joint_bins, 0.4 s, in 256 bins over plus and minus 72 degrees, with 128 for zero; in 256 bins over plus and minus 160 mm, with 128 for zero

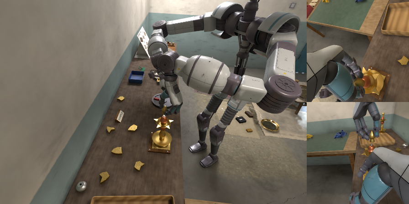R joints 83 45 -91 109 97 -36 18, 546 48 223, -43 40 -81, 69 73 -1, 29, tips 21 24 153, 22 92 155, 9 54 93. L joints 85 40 -74 96 74 -111 165, 699 197 280, 15 -35 -93, 36 -85 38, 21, tips 21 -34 153, 33 -75 155, 9 -76 155. Torso joints 550. Base. Camera 1062 763 839, -36 -70 -61, -90 43 4

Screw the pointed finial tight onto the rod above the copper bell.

128 128 128 128 128 128 128 62 128 128 128 128 128 128 128 128 128 131 128 124 127 130 129 128 13 128 128 128 128 128 128 128 128 128 128 128 128 128
